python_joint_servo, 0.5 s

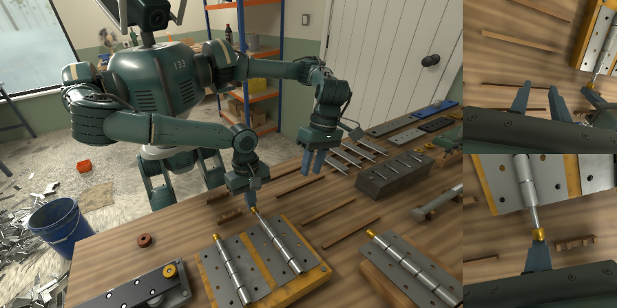R joints 95 -9 -112 75 -87 69 -97, 443 114 40, 13 0 -99, 2 -100 0, 0. L joints 70 64 -67 102 91 -83 36, 466 289 112, 9 -25 -96, -1 -97 25, 32. Torso joints 402. Base. Camera 820 -66 509, -77 28 -57, 41 91 -10
right.servo_j([1.659, -0.156, -1.952, 1.313, -1.518, 1.199, -1.693])
right.gripper.move(0.000)
left.servo_j([1.221, 1.122, -1.176, 1.784, 1.593, -1.454, 0.630])
left.gripper.move(0.032)
torso.move(0.402)
base.move(0.000, 0.000, 0.000)

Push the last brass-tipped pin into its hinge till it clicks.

right.servo_j([1.608, -0.200, -1.940, 1.056, -1.496, 1.216, -1.894])
left.servo_j([1.219, 1.113, -1.178, 1.766, 1.593, -1.454, 0.620])
